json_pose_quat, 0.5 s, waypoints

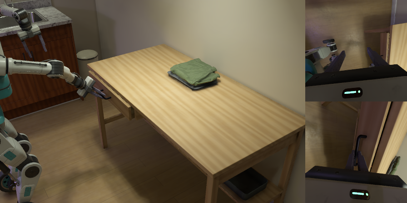R 657 -65 719, 71 1 -71, 71 2 71, 12. L 365 217 1002, 17 0 -98, 98 1 17, 90. Base. Camera 14 -1770 1771, 44 73 -53, 85 -53 -2
{"right": {"position": [0.657, -0.065, 0.719], "rotation": [0.270, 0.647, 0.659, 0.271], "gripper": 0.012}, "left": {"position": [0.365, 0.217, 1.002], "rotation": [0.061, 0.701, 0.708, 0.063], "gripper": 0.090}, "base": [0.000, 0.000, 0.000]}

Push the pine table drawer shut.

{"right": {"position": [0.686, -0.067, 0.719], "rotation": [0.273, 0.649, 0.654, 0.277], "gripper": 0.000}, "left": {"position": [0.366, 0.217, 1.001], "rotation": [0.061, 0.701, 0.708, 0.062]}, "base": [0.001, 0.000, 0.000]}
